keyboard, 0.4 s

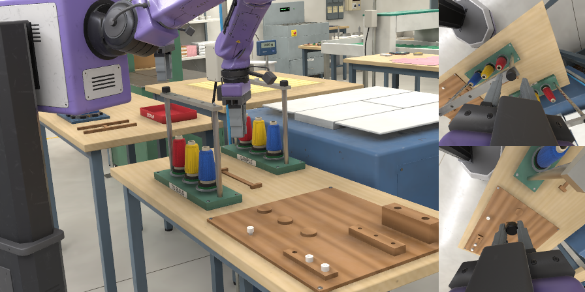R 29 317 1372, 1 100 0, 28 0 96, 25. L -180 218 1749, 0 100 0, 23 0 97, 41. Base. Camera 534, -1 25 97, 100 6 0

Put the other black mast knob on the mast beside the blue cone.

R> a13 r38 w25 q16 x25 L> a1
